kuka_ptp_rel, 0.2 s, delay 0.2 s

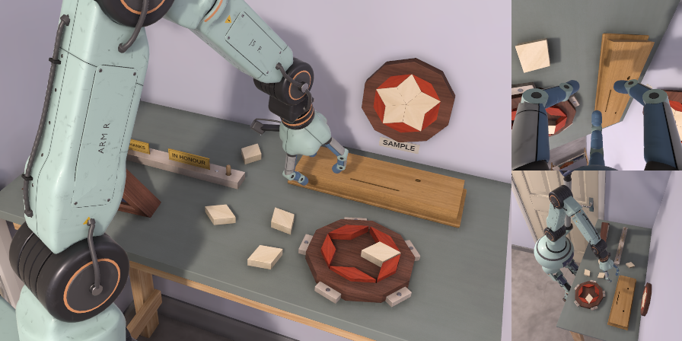R joints 6 6 120 2 19 2, 475 -52 982, 42 -5 -91, 89 -17 42, 59, tips 0 -38 147, 32 19 147, -33 19 147. Torso joints 235. Base. Camera -283 -524 1621, 62 51 -59, 64 -77 1

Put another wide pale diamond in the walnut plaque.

PTP_REL {A1 -5.23, A2 3.36, A3 -5.68, A4 -2.07, A5 5.94, A6 7.98}
GRIP(59.3)
